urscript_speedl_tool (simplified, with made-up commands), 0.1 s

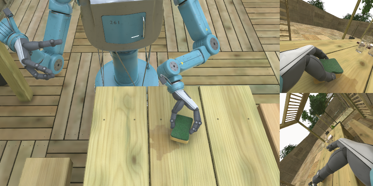R -262 513 521, 100 -1 -8, -8 14 -99, 96, tips 15 -12 123, 21 106 124, 4 106 125. L 150 772 420, -26 57 -78, -95 0 31, 52, tips 15 -13 125, 21 -79 125, 4 -81 126. Camera 1559, 0 80 60, 100 0 0

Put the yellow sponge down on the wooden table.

right: speedl(in_tool([0.000, 0.000, 0.000, 0.00, 0.00, 0.00]), a=5)
right: rq_move(0)
right: set_thumb([0.000, 0.000, 0.000])
right: set_index([0.000, 0.000, 0.000])
right: set_middle([0.000, 0.000, 0.000])
left: speedl(in_tool([0.038, -0.165, 0.076, 0.00, 0.00, 0.00]), a=5)
left: rq_move(158)
left: set_thumb([0.000, 0.000, 0.000])
left: set_index([0.000, 0.000, 0.000])
left: set_middle([0.000, 0.000, 0.000])
